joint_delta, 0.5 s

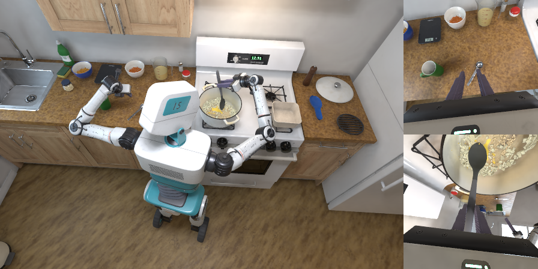R joints 80 37 -52 74 -72 74 141, 612 -93 1170, 24 79 -56, -96 30 1, 23. L joints -7 80 46 128 -98 106 43, 381 447 1131, 48 13 -87, 26 -97 0, 36. Torso joints 391. Base. Camera -464 -267 2216, 54 14 -83, 29 -96 2

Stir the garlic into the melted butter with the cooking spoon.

R509453456608433416644479 L501500501501501501501500 B500500500
